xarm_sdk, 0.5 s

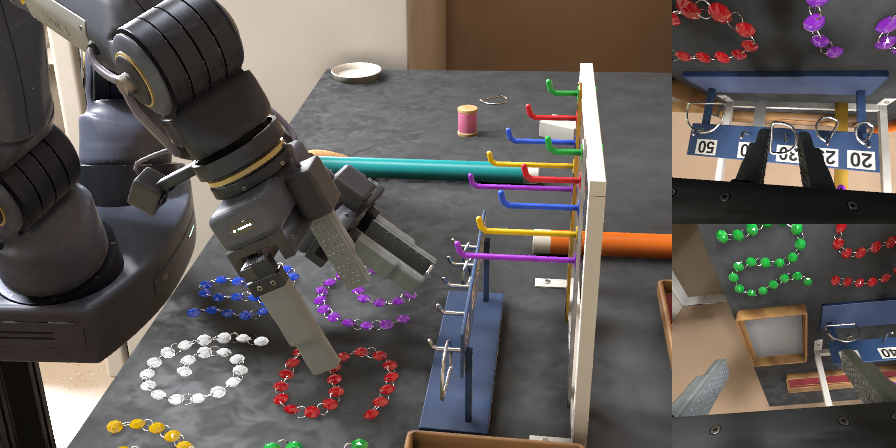R 475 -573 1013, 45 -4 -89, 10 100 0, 110. L 524 -363 934, 82 -26 -51, 30 95 0, 27. Camera 564 -1212 1395, -12 89 -43, 99 11 -5
right.set_servo_cartesian([474.6, -573.2, 1013.4, 179.8, 27.0, 174.2])
right.set_gripper_position(847)
left.set_servo_cartesian([524.0, -362.6, 934.5, 180.0, 59.1, 162.5])
left.set_gripper_position(206)

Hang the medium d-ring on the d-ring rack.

right.set_servo_cartesian([474.5, -573.1, 1013.5, 179.8, 26.9, 174.3])
left.set_servo_cartesian([548.6, -364.0, 919.8, 180.0, 59.2, 162.4])
left.set_gripper_position(153)
